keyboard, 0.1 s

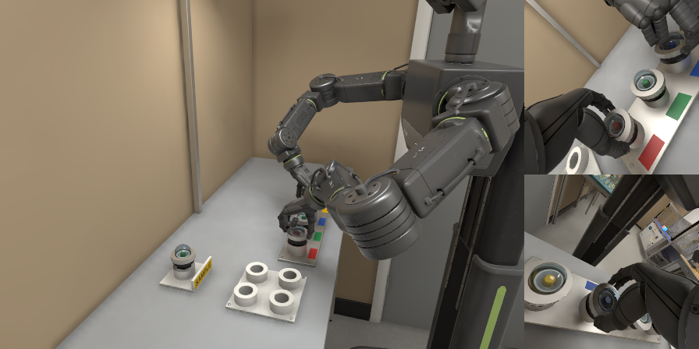R 149 476 982, 0 100 0, 81 0 -58, 53, tips 13 7 104, 20 72 105, 5 72 105, -8 33 55, -18 33 50. L 97 478 810, 0 100 0, 82 0 -58, 54, tips 12 -6 104, 20 -72 105, 5 -72 105, -8 -34 55, -18 -33 50. Base. Camera 547, 0 37 93, 100 -1 0

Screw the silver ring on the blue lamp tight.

R> d1 e11 x17 thumb 0 -9 0 index 0 4 0 middle 0 3 0 L> a1 r1 e11 x17 thumb 0 9 0 index 0 -8 0 middle 0 -3 0
